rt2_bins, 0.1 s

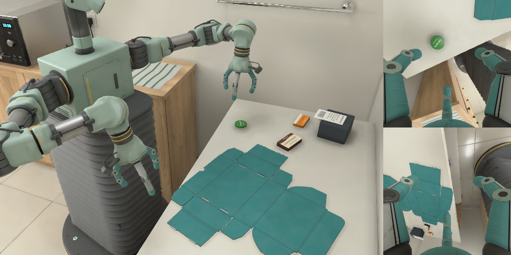R 462 -186 165, 21 14 -97, -89 43 -13, 109, tips 0 -65 147, 53 31 147, -53 31 147. L 416 409 180, 0 -11 -99, 34 -94 11, 108, tips 0 65 147, 52 -30 147, -52 -30 147. Base. Camera 1042 -679 848, -52 65 -56, 79 61 -3

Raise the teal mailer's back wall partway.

0 136 139 118 132 122 132 88 128 130 128 126 127 128 130 127 128 139 123 126 124 128 141 92 128 126 128 125 129 128 131 130 128 128 128 128
